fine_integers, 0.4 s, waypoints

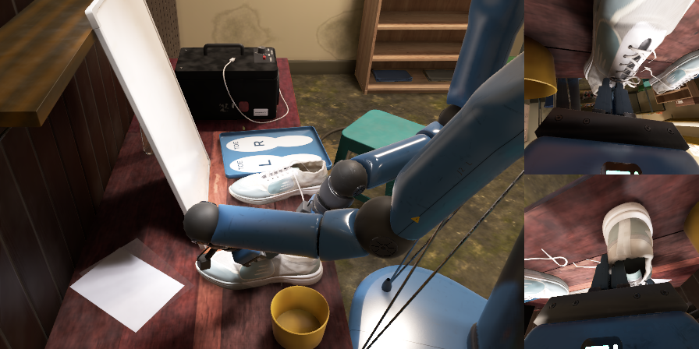R 396 15 58, 42 6 -91, -11 99 1, 8. L 445 79 92, -44 -53 -73, 50 -81 29, 10. Base. Camera 293 772 825, 19 -78 -60, -97 -25 1
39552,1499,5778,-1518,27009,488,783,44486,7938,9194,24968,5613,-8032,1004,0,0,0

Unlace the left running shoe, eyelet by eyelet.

39421,1360,5360,-1611,27060,525,0,45185,8091,8623,25008,5673,-7911,1035,19,-1,-1
